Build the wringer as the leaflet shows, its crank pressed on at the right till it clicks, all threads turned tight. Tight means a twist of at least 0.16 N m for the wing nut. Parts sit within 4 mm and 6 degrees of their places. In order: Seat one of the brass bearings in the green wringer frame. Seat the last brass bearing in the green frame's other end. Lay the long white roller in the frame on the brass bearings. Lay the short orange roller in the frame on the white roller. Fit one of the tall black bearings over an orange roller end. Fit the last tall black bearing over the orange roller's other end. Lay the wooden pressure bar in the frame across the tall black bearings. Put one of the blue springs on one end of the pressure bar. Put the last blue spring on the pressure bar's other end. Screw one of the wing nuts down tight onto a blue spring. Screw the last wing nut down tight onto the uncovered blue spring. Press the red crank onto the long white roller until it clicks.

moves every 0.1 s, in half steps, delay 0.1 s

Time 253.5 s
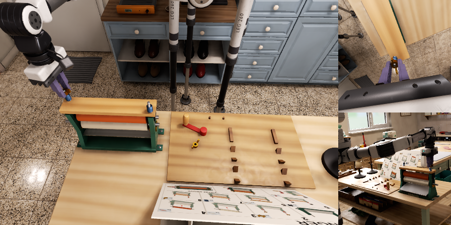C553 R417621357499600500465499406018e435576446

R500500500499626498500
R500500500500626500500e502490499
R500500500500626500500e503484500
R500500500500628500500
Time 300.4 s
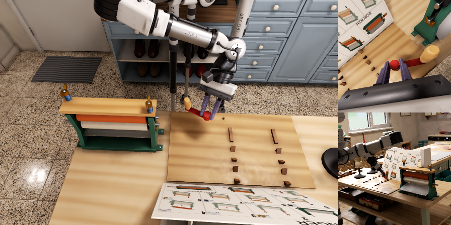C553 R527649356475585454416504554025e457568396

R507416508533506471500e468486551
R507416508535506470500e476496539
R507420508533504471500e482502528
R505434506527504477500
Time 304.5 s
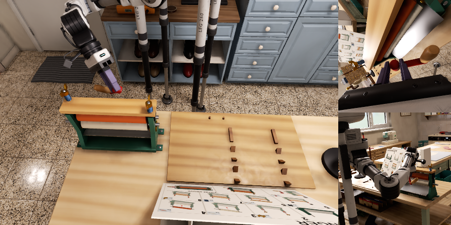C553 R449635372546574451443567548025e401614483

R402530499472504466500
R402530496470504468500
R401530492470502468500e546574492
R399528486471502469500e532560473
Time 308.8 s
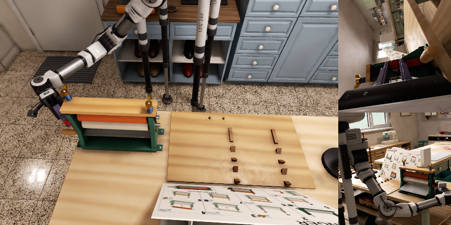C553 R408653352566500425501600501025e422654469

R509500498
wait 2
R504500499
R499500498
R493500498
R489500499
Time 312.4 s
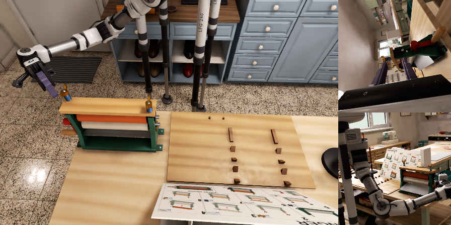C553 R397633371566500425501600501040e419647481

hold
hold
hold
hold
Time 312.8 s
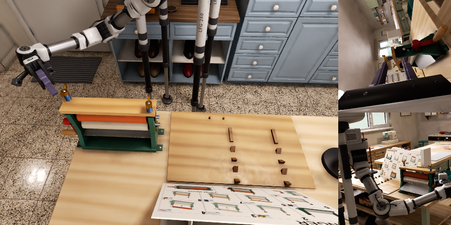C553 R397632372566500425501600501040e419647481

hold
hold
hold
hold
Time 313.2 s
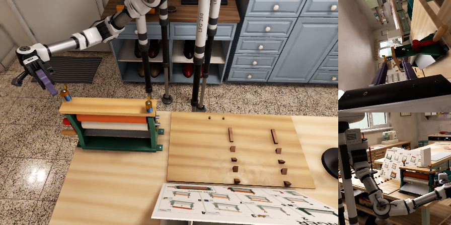C553 R397632372567500425501600501040e419647481

done
